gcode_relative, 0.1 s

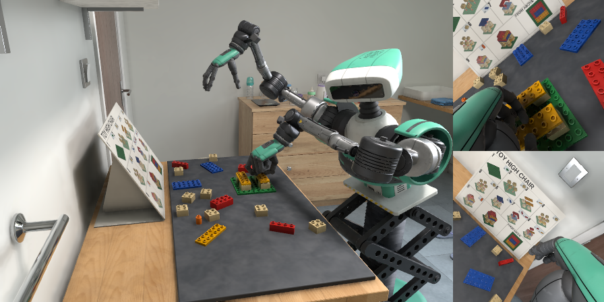R 540 -278 313, 0 -1 -100, 100 0 0, 96, tips 15 -12 123, 21 106 124, 4 106 125, -13 107 122, -28 104 102. L 491 -46 44, 1 -2 -100, -98 19 -1, 7, tips 18 -31 106, 18 -63 108, 6 -45 63, -10 -43 56, -22 -42 51. Base. Camera 979 949 513, -33 -89 -32, -94 35 -1

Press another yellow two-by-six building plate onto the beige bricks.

T2 G91 G1 X-0.1 Y0.1 Z1.1 A0.0 B0.0 C0.0 S0.0
